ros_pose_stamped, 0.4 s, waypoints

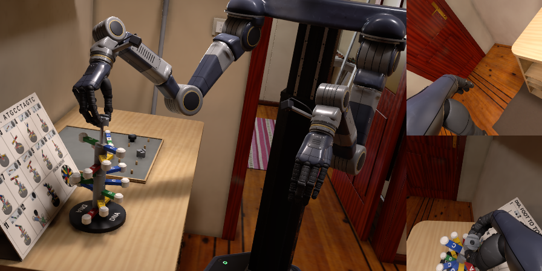R 596 -365 1039, 3 34 -94, 100 -7 0, 24, tips 14 27 124, 23 66 125, 6 66 125, -10 42 56, -22 41 51. L 472 126 951, 0 0 -100, -100 0 0, 96, tips 15 12 123, 21 -106 124, 4 -106 125, -13 -107 122, -28 -104 102. Base. Camera 1460 254 1417, -87 -35 -35, -41 90 12
right_pose: {position: {x: 0.5962, y: -0.3648, z: 1.0386}, orientation: {x: -0.721, y: -0.670, z: -0.130, w: 0.117}}
right_gripper: {position: 0.0241}
right_thumb: {thumb_x: 0.0141, thumb_y: 0.0269, thumb_z: 0.1243}
right_index: {index_x: 0.0232, index_y: 0.0661, index_z: 0.1250}
right_middle: {middle_x: 0.0057, middle_y: 0.0660, middle_z: 0.1253}
right_ring: {ring_x: -0.0101, ring_y: 0.0425, ring_z: 0.0560}
right_little: {little_x: -0.0217, little_y: 0.0413, little_z: 0.0510}
left_pose: {position: {x: 0.4722, y: 0.1256, z: 0.9508}, orientation: {x: 0.707, y: -0.707, z: -0.001, w: 0.000}}
left_gripper: {position: 0.0960}
left_thumb: {thumb_x: 0.0150, thumb_y: 0.0120, thumb_z: 0.1231}
left_index: {index_x: 0.0211, index_y: -0.1057, index_z: 0.1242}
left_middle: {middle_x: 0.0040, middle_y: -0.1062, middle_z: 0.1253}
left_ring: {ring_x: -0.0126, ring_y: -0.1069, ring_z: 0.1215}
left_little: {little_x: -0.0282, little_y: -0.1044, little_z: 0.1022}
base: {forward: 0.0000, left: 0.0000, turn_left: 0.000}

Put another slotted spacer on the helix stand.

right_pose: {position: {x: 0.5971, y: -0.3657, z: 1.0145}, orientation: {x: -0.641, y: -0.748, z: -0.116, w: 0.130}}
right_gripper: {position: 0.0091}
right_thumb: {thumb_x: 0.0144, thumb_y: 0.0406, thumb_z: 0.1211}
right_index: {index_x: 0.0225, index_y: 0.0604, index_z: 0.1236}
right_middle: {middle_x: 0.0056, middle_y: 0.0580, middle_z: 0.1223}
right_ring: {ring_x: -0.0106, ring_y: 0.0420, ring_z: 0.0564}
right_little: {little_x: -0.0213, little_y: 0.0413, little_z: 0.0510}
left_pose: {position: {x: 0.4722, y: 0.1255, z: 0.9508}, orientation: {x: 0.707, y: -0.707, z: 0.000, w: 0.000}}
